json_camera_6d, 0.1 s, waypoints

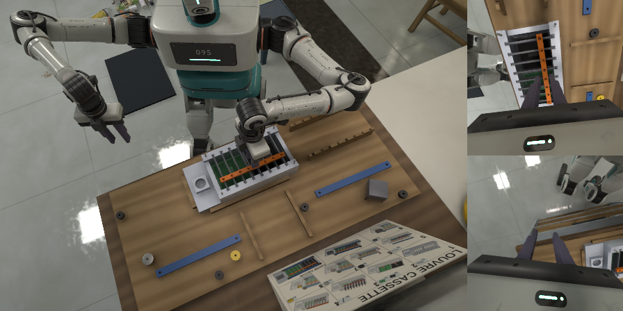R -375 -56 1013, 7 44 90, 100 -6 -5, 40. L 60 13 963, 7 44 90, 40 81 -43, 24. Base. Camera 1006, -7 -44 -89
{"right": {"position": [-0.375, -0.056, 1.013], "rotation": [-0.028, -0.896, 0.443, 0.997, -0.055, -0.049], "gripper": 0.040}, "left": {"position": [0.060, 0.013, 0.963], "rotation": [0.916, -0.384, 0.116, 0.395, 0.814, -0.426], "gripper": 0.024}, "base": [0.000, 0.000, 0.000]}

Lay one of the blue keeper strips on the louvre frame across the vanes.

{"right": {"position": [-0.375, -0.056, 1.013], "rotation": [-0.038, -0.893, 0.448, 0.997, -0.064, -0.043], "gripper": 0.040}, "left": {"position": [0.060, 0.013, 0.963], "rotation": [0.916, -0.384, 0.116, 0.395, 0.810, -0.433], "gripper": 0.024}, "base": [0.000, 0.000, 0.000]}
